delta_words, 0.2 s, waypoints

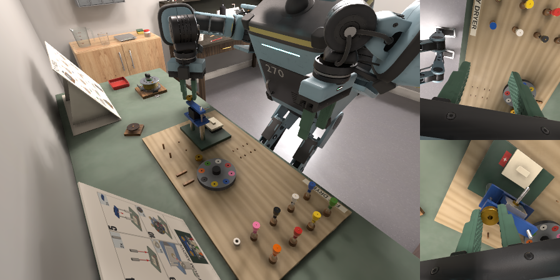R -81 353 663, 0 100 -1, 98 0 -19, 22. L 222 296 388, 0 100 0, -83 0 -56, 54. Base. Camera 522, -2 64 77, 100 3 0

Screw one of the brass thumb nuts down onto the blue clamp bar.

R down 4 cw 37 close 22 L away 1 ccw 1 B500500500
